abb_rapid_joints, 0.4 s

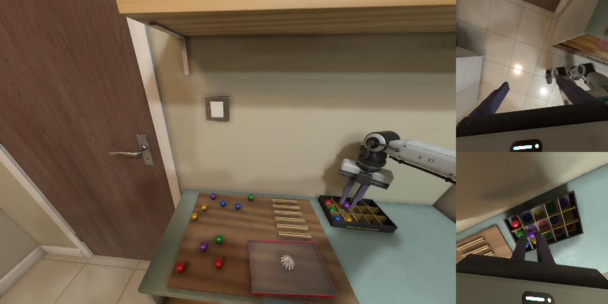R joints 70 88 -75 81 -90 85 -130, 373 -610 70, 0 0 -100, -85 -53 0, 21. L joints 123 97 -99 131 -77 110 -143, 271 400 196, 0 0 -100, 0 -100 0, 128. Torso joints 335. Base. Head -21 30. Camera 154 -32 530, 81 -31 -50, -36 -93 0
T_ROB_R: MoveAbsJ [70.5,88.0,-75.3,80.5,-89.9,85.1,-129.6], vmax, fine, tool0;
T_ROB_R: g_MoveTo 21.4;
T_ROB_L: MoveAbsJ [122.8,97.5,-98.8,131.4,-76.9,110.3,-143.3], vmax, fine, tool0;
T_ROB_L: g_MoveTo 128.0;
Set_torso [335.3];
Set_base [0.0,0.0,0.0];
Set_head [-21.0,29.9];

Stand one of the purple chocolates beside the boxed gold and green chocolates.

T_ROB_R: MoveAbsJ [68.3,87.6,-76.7,80.2,-89.5,81.6,-129.5], vmax, fine, tool0;
T_ROB_R: g_MoveTo 20.5;
Set_head [-20.9,30.0];
